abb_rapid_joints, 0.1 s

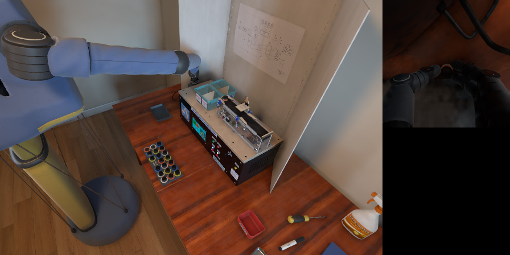R joints 73 7 -108 49 -58 -5 2, 945 -8 29, 13 2 -99, -67 74 -7, 21, tips 0 -23 176, 15 19 177, -15 23 178. Torso joints 896. Base. Camera 91 -1060 1077, 43 56 -71, 80 -60 1
MoveAbsJ [72.9,6.8,-107.6,49.2,-58.0,-5.0,2.2], vmax, fine, tool0;
g_MoveTo 21.2;
Set_thumb [0.0,-22.8,176.4];
Set_index [15.2,19.0,177.2];
Set_middle [-15.2,22.6,178.3];
Set_torso [895.6];
Set_base [0.0,0.0,0.0];

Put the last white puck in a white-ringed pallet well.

MoveAbsJ [73.0,6.8,-107.6,49.3,-58.1,-5.0,2.3], vmax, fine, tool0;
g_MoveTo 5.1;
Set_thumb [0.0,-17.4,173.8];
Set_index [15.2,18.9,176.6];
Set_middle [-15.2,18.4,176.3];
Set_base [0.0,-0.1,0.0];
